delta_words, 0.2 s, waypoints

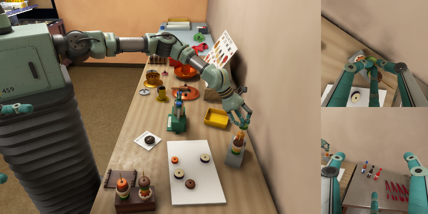R -305 258 275, 98 7 -18, -19 14 -97, 142, tips 0 -82 147, 71 41 147, -71 41 147. L 362 583 708, 56 79 -25, 68 -61 -41, 8, tips 0 14 146, 10 -7 146, -9 -7 146. Base. Camera 764, -1 57 82, 100 2 0

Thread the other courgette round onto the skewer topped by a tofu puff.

R right 2 tipaway 0 L left 1 down 24 tipaway 1 tipleft 1 open 28t500499500i512483506m487482506 B500500500
